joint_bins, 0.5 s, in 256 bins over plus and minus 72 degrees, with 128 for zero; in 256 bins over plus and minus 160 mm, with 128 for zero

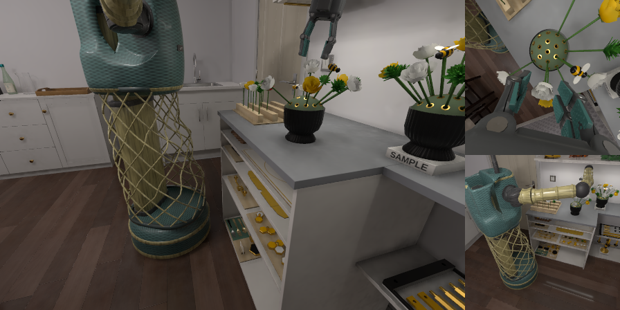R joints 101 50 81 85 102 98 -37, 809 -354 1178, -15 0 -99, 94 -32 -15, 53. Torso joints 787. Base. Camera 734 -1091 1146, -22 89 -40, 97 23 -1

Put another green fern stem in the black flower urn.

130 125 125 155 117 125 136 138 127 128 128 128
